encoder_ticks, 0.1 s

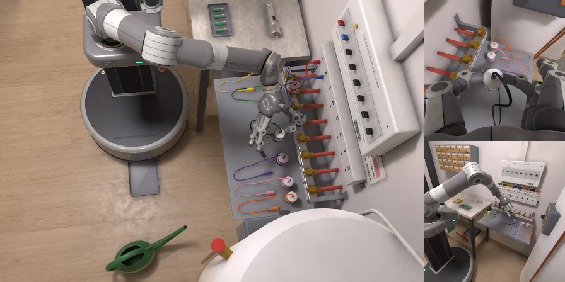R joints -29 53 53 95 98 -79 43, 509 578 192, 74 17 -65, 25 -97 4, 32, tips 0 -31 158, 30 95 176, 0 24 160, -30 102 174. Torso joints 736. Base. Camera 955 191 1597, -30 9 -95, 11 99 6
1719,2646,2651,3133,3165,1146,2542,32,0,-31,158,30,95,176,0,24,160,-30,102,174,736,0,0,2048

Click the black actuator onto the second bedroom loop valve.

1717,2688,2647,3062,3134,1172,2484,18,0,-11,148,30,95,176,0,-8,141,-30,108,169,735,0,0,2048
